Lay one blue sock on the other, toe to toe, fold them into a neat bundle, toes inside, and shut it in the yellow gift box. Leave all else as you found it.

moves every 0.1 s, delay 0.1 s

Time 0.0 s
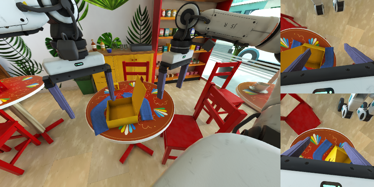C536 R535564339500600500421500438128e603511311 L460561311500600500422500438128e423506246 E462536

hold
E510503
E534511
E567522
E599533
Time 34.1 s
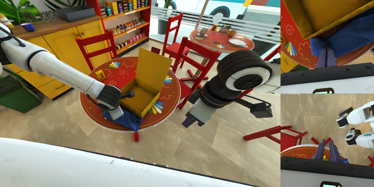C552 R550597286500600500427500431018e621538264 L461621315476591534552541425004e412525306 E509552

L500499503501499500523
L502499499500499500500
L505499494498500499527
L508498488496500497500
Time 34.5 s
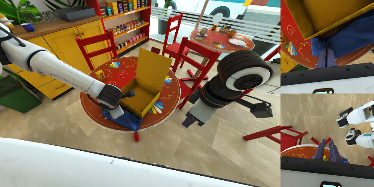C552 R550597286500600500427500431018e621538264 L461621316476591534553542426004e413525306 E509552

L511495484494500496508
L512485483493500495500
L512475485492499494500
L513468486491497493500
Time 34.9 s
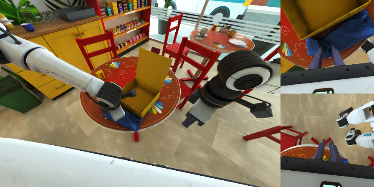C552 R550597286500600500427500431018e621538263 L465618310481594527555533423031e411523306 E509552

L518467486491493493509e496482494
L530473484492484494500e516484503
L542482482494476495507
L549495480495472494500
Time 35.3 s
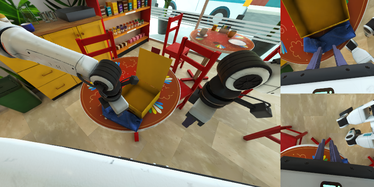C552 R550597286500600500427500431018e621538264 L474605303488598513567517428040e411516304 E509552

L549506480496472494500
L538517485497478495500
L526525490498485496500
L512525496
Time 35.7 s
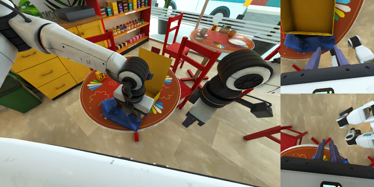C552 R550597286500600500427500431018e621538264 L494606295493600503590508458047e428519310 E509552

L503519499500498499503
L500510500
hold
hold
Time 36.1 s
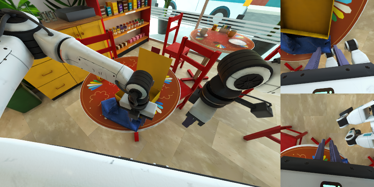C552 R550597286500600500427500431018e621538264 L497614294494600502593506464047e431524311 E509552

L500500500
hold
hold
L500513504500502499500
L500526507500504499500e501513502
